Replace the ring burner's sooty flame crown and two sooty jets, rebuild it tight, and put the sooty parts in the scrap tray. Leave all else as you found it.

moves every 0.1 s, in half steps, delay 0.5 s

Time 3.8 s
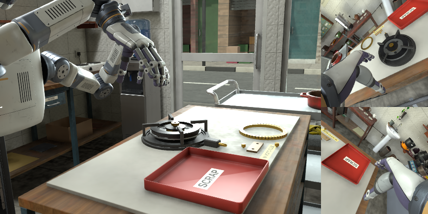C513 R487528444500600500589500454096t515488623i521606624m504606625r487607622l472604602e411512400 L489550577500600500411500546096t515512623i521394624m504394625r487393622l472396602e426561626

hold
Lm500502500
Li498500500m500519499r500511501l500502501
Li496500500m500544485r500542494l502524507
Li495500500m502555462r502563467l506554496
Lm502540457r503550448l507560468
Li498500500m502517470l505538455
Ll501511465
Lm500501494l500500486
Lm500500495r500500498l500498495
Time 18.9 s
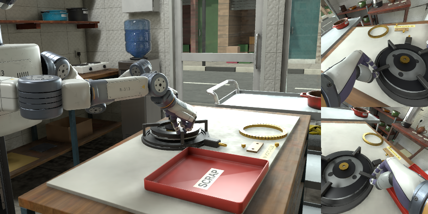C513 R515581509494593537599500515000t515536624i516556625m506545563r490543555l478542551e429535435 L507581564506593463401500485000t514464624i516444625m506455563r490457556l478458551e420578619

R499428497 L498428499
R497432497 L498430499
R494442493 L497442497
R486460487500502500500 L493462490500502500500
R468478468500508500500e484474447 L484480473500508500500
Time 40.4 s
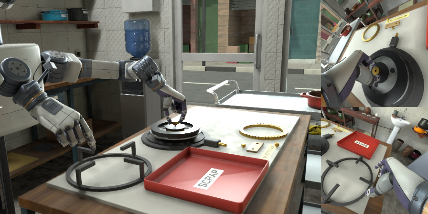C513 R445567443517593533589501454055t515499625i515594625m507544574r490540566l479539560e366521370 L511580536500600500402500478012t515473624i515436625m506457568r490460560l479461555e460542609

L500488500m500499498r499499499l500499499
L500476500
L506472507
L512476517500502500500m500499500r500499499l500499499
L527490537500510500500
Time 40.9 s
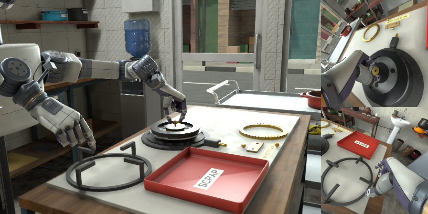C513 R445567443517593533589501454055t515499625i515594625m507544574r490540566l479539560e366521370 L511579536500600500402500478012t515473624i515436625m506456564r490459558l479460552e460542609

L542500557500518500500
L559512579500526500500
L567516590498528499500
L569528595498528499500
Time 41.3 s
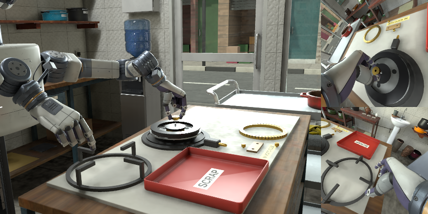C513 R445567443517593533589501454055t515499625i515594625m507544574r490540566l479539560e366521370 L512575537500600500402500478013t515473624i515436625m506455563r490459557l478459551e460541609

L567538590498528499500
L559552579501526498500
L548558563501522498500
L531554543
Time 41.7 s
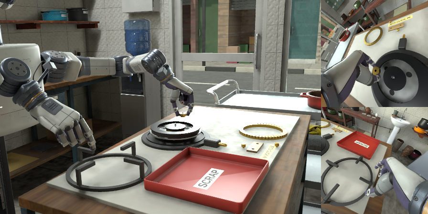C513 R445567443517593533589501454055t515499625i515594625m507544574r490540566l479539560e366521370 L522576550499600501400499493013t515473624i515436625m506455563r490458556l478458551e451536618

L520544524500506500500
L507534510
L501530503t502489498i501510498r500499500
L498520499t500496499i500503499
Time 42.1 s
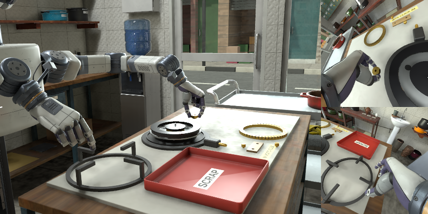C513 R445567443517593533589501454055t515499625i515594625m507544574r490540566l479539560e366521370 L534585566500600501401500510013t515473624i515436625m506455563r490458556l478458551e446534622

Lt500501500i500499500r500501500
Lt500503500i501497500r500501500
Lt500505500i500496500
Lt500508500i500491500m500501505r500500503l500502504
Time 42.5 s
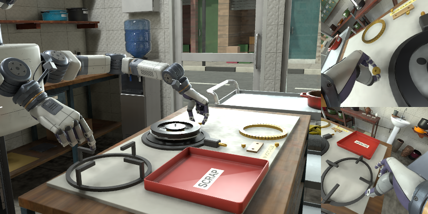C513 R445567443517593533589501454055t515499625i515594625m507544574r490540566l479539560e366521370 L536593569500600501401499513013t515473624i515435625m506455563r490458556l478458551e446535622

Lt500506500i500493500m500500506r500501504l500501503
Lt500503500m500500506r500501507l501502506
Li500499500m500500505l501500503
Lm500501505r500500504l500500503
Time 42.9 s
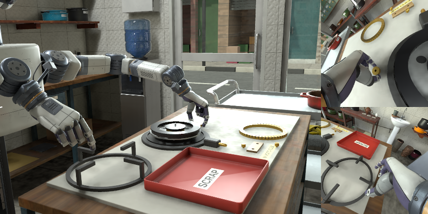C513 R445567443517593533589501454055t515499625i515594625m507544574r490540566l479539560e366521370 L536594569500600501401500513018t515476624i515432625m506455563r490458556l478458551e446535622

Ll500500502
L502504501m500501502r500500502
L502508501
L500508500l500500501
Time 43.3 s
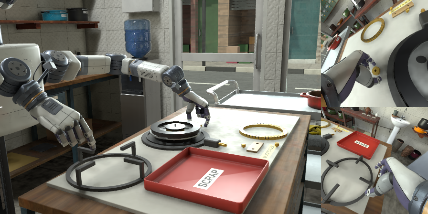C513 R445567443517593533589501454055t515499625i515594625m507544574r490540566l479539560e366521370 L536594569500600501401500513027t515482624i515425625m506455570r490460563l479460556e446535622

hold
hold
L500488500l501501501
L500466500i500499500
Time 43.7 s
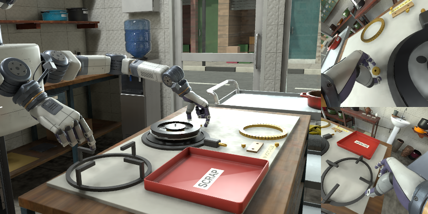C513 R445567443517593533589501454055t515499625i515594625m507544574r490540566l479539560e366521370 L536594569500600500401500513026t515482624i515425625m506457574r490460565l478460558e446535622

L500436500
L500420500
L498426499
L500444500
L500470500
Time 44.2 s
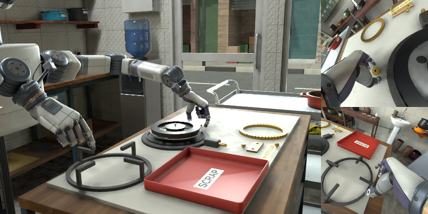C513 R445567443517593533589501454055t515499625i515594625m507544574r490540566l479539560e366521370 L536593569500600500401500513026t515482624i515425625m506457574r490460566l479461560e446535622

hold
hold
hold
B500503498
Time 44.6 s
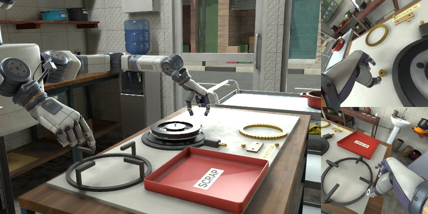C513 R445567443517593533589501454055t515499625i515594625m507544574r490540566l479539560e366521370 L536579569500600500401500513026t515482624i515424625m506457574r490460566l479461560e446533622

B500513491
B500527482
B500541472
B499552465
L504504506 B497559460
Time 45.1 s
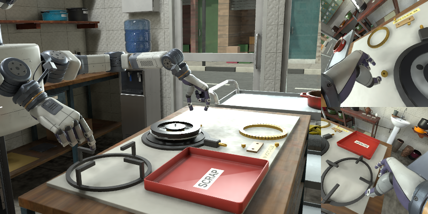C513 R445567443517593533589501454055t515499625i515594625m507544574r490540566l479539560e366521371 L536577569500600501401500513026t515482624i515424625m506457574r490460566l479461560e446533623

B495563458
B494563457
B492560459
B491553463
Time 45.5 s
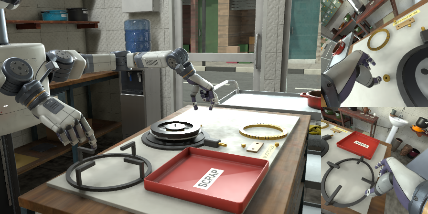C513 R447567448519593533586501449055t515499625i515594625m507544574r490540566l479539560e363521383 L545576568500600501402500519026t515482624i515424625m506457574r490460566l479461560e461533629

B492542470
B493530478
B496516488
hold
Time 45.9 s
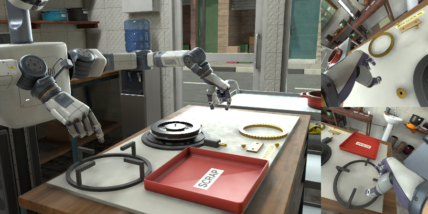C513 R449567462523593530579500439055t515499625i515594625m507544574r490540566l479539560e357521408 L561577569500600501405500530026t515482624i515424625m506457574r490460566l479461560e485533640

hold
hold
hold
hold
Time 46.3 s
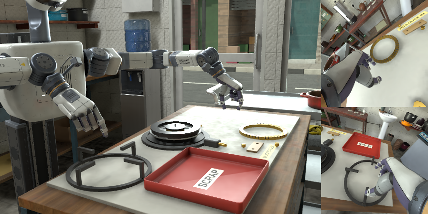C513 R450567471525593528574501433055t515499625i515594625m507544574r490540566l479539560e355521422 L571577570500600500407500538026t515482624i515424625m506457574r490460566l479461560e497533644

hold
hold
hold
hold
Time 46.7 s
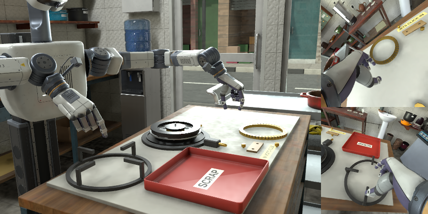C513 R450567470525593528574501433055t515499625i515594625m507544574r490540566l479539560e354521421 L570577569500600501408500538026t515482624i515424625m506457574r490460566l479461560e497533644

hold
R515504516501500498500 L482502496494502504500t500507500i500494500
R530508531503500497500 L462504492486504507500t500519500i500482500
R550514555506500496500 L435506488477506512500i500483500
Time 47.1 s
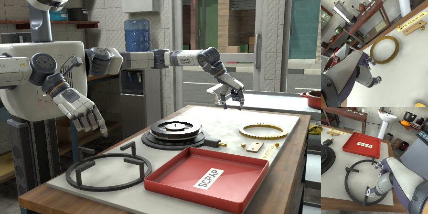C513 R450567471525593528574501433055t515499625i515594625m507544574r490540566l479539560e355521422 L571577569500600501408500538026t515482624i515424625m506457574r490460566l479461560e497533644

R565518571508502493500e607514511 L418506483472508514500
R575522582508502493500e622520518 L405508481468510518500
R577524583509502491500e619520528 L400508479465510519500
R578524584509500491500 L398510478463510518500
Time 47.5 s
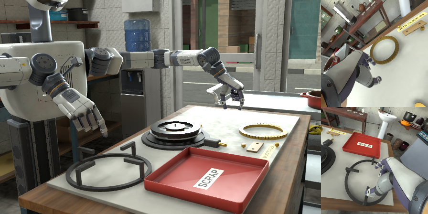C513 R452567473525593528574500433055t515499625i515594625m507544574r490540566l479539560e359521422 L568577568499600498408499539032t515485624i515421625m506457574r490460566l479461560e496531646

R577524583509500491500 L398510478463510518500
R579520586509502491500 L402508480465510519500
R578522586509502491500 L410508481468508518500
R575522582508502493500e589524556 L430506484475506513500
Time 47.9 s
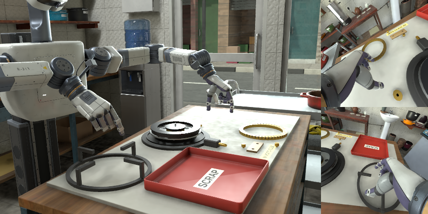C513 R464571486529590533573501432055t515499625i515594625m507544574r490540566l479539560e380524425 L553578564489597480410499544054t515501624i515406625m506457574r490460566l479461560e487523654

R569520575508500493500e575520553 L450506489482504510500
R554516560507500494500e556518545 L472502494490504507500
R538512541504500495500e539520535
R521506521
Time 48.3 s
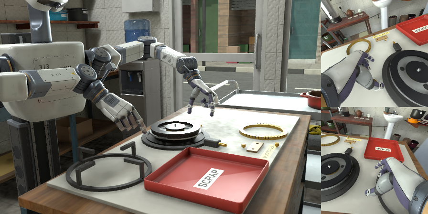C513 R480575503534586538573501432055t515499625i515594625m507544574r490540566l479539560e401532434 L533579560476588460413499550054t515501624i515406625m506457574r490460566l479461560e479517659

L500500500500500500500
hold
hold
hold
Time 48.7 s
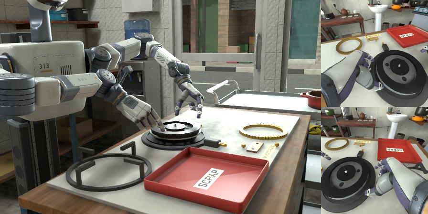C513 R492579516538583542573501432055t515499625i515594625m507544574r490540566l479539560e413535443 L524580557470582451415499552054t515501624i515406625m506457574r490460566l479461560e477515661

hold
hold
hold
hold
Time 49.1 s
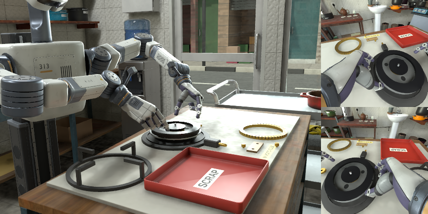C513 R494579518539582542573501431055t515499625i515594625m507544574r490540566l479539560e414536444 L524580557469582451415499553054t515501624i515406625m506457574r490460566l479461560e476515661

R500512500501502498500 L499512497
R500528500 L499524497499498497500
R498544499 L499540497
R500548500 L501544498
R500544500e497524501 L501544498
R501534503e499516502 L501534498
R507522508e506510507 L493522490
R515512516e515506516 L489512482
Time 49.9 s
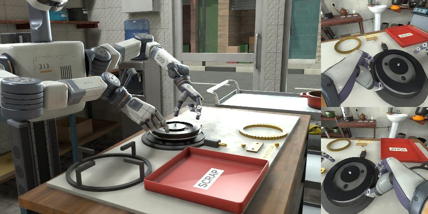C513 R494582518540582542572500431055t515499625i515594625m507544574r490540566l479539560e414539444 L524583557470582451415500552054t515501624i515406625m506457574r490460566l479461560e478516660

R516506518 L486506478
R514504517 L485508480t504497501
R512500512 L485510480
R511498514 L485510480t509495502
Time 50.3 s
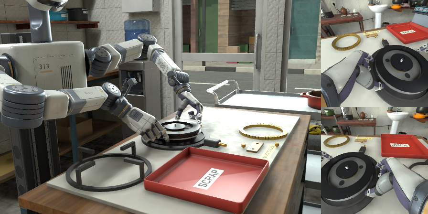C513 R494590518540582542572500431055t515499625i515594625m507544574r490540566l479539560e414543445 L524590557471582451414501552054t515501624i515406625m506457574r490460566l479461560e481517658

R513498515t503502500 L484510477t511493502
R514498517501498498500t505502500i504498501 L486508478i505504502
R512498517t506504501i506497502 Lt505496501i505507502
Rt507505501i506496502 Lt504496501l500500499
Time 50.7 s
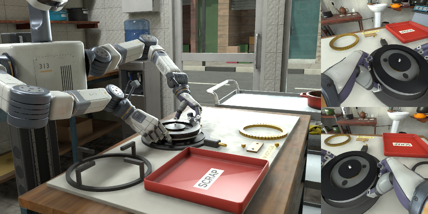C513 R496591521539582541572500431056t513498624i513595625m507544574r490540566l479539560e417544448 L522590554470582452415500552059t508505623i513405625m506457574r490460566l479461560e482518658

Rt509506501i507494502 Lt503497501i504508502m500500499r500500499
Rt510506501i508493502 L490498484i504507502
Rt511507502i509492503 Lr500500499l500499499
Rt512507502i509491503
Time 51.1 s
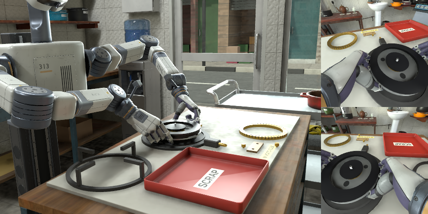C513 R498591522539582541571501430059t510496623i511598624m507544574r490540566l479539560e418544449 L521592552471583452414499551061t512504624i511400624m506457574r490460566l479461560e483519657

R509492515t512508502i509490503 L489494486
R508484517t509507502i506493502 L489484486
R507472519t505505501i503496501r500500499l500500499 L489474486
R507462519t505505501m500500499 L489464486496506498500m500500499
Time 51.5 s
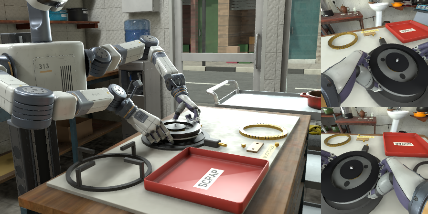C513 R498591522539582542571501430060t510496623i512598624m507544574r490540566l479539560e418544449 L521592552471582451413499550061t511505624i511400623m506457573r490460565l479461559e483519657

R506452516t506505501i504497501e511468505 L487456485
R505446513i504496502r500500499l501501499 L487450485
R505442513 L487446485
R505446513 L489450486
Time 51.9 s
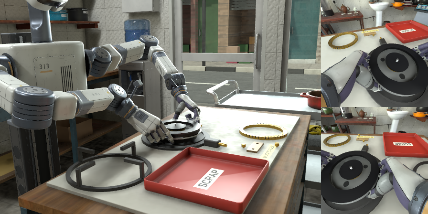C513 R498590522539582541571501430060t509496623i512598624m507544574r490540566l478539560e418544449 L521590553471582451413499550061t509504624i511400623m506457573r490460565l479460558e482518658

R505458513 L488460488
L486478487
hold
hold
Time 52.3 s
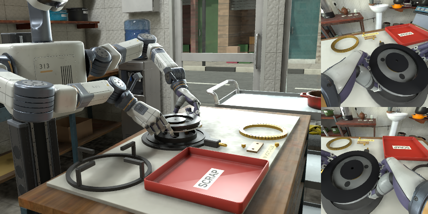C513 R498582522540582541571501429060t508497623i511601624m507544573r490540565l479540558e419539449 L521582552471582451413500550061t509504624i511400623m506457572r490460565l479460558e479516659

Le504512500
Le504522500
Le504530502
Le500532504
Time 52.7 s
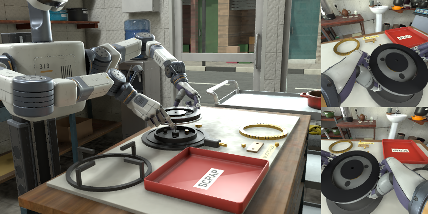C513 R498578522540582541571500430060t508498623i511601624m507544573r490540564l479540558e419537449 L521578552472582451413500550060t509503624i511399623m506457572r490460565l479460558e478515660

Le500532504
Le500530504
Le504528500
Le504528500
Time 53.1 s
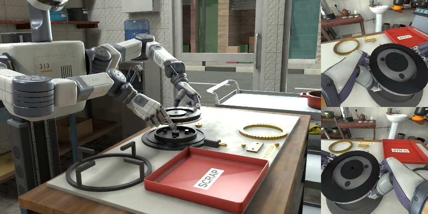C513 R498578522540582541571500430060t508498623i511601624m507544573r490540564l479540558e419537449 L521578552471582451413500550060t509503624i511399623m506457572r490460565l479460558e478517660

Le501528503
R502492514 Le504530500
hold
Le505518498
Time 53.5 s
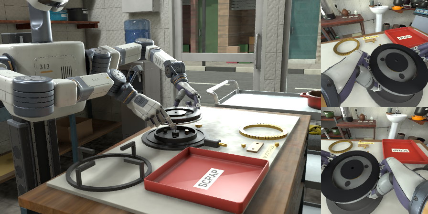C513 R498578522540582541571500430060t508498623i511601624m507544573r490540564l479540558e419537449 L521578552471582451413500550060t509503624i511399623m506457572r490460565l479460558e477522661

hold
hold
hold
hold
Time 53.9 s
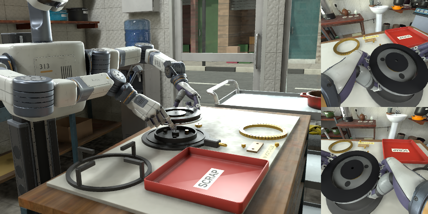C513 R498578522540582541571500430060t508498623i511602624m507544573r490540564l479540558e419536449 L521578552471582451413500550060t509503624i511399623m506457572r490460565l479460558e476527662

R491490496 L474492471
R476490476501494498500e473490472 L459492451
R456490447e445486447 L438492424498504499500
R444490429501492498500e423486432 L424492406498502499500
R435492416501490498500e400492424 L414492393498502499500
